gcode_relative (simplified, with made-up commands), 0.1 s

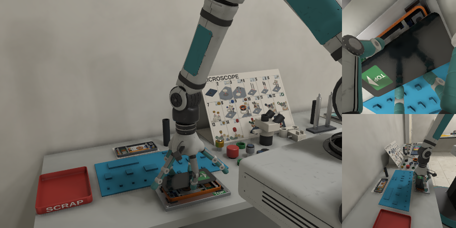R 475 142 48, 1 0 -100, 99 -14 1, 84, tips 0 -48 148, 115 -37 128, 30 42 148, -30 42 148, -112 -36 129. Base. Camera -198 530 501, 85 -43 -31, -46 -88 -4

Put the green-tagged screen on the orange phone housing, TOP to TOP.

G91 G1 X-3.6 Y-1.7 Z-2.3 A0.0 B0.0 C0.0 S69.9
